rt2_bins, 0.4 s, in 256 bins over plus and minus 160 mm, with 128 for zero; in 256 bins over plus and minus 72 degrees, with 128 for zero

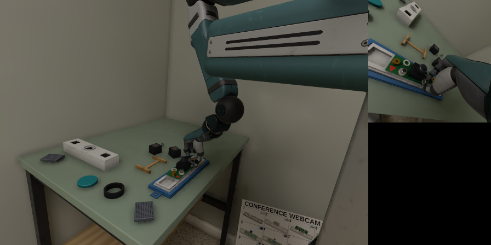R 348 22 839, 2 -7 -100, 99 13 1, 6, tips 15 32 124, 15 61 125, 7 45 62. Base. Camera -107 387 1133, 79 -55 -26, -55 -83 8

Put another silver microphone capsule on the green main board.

0 129 127 142 128 128 127 230 128 128 128 127 130 128 128 128 129 128 128 128
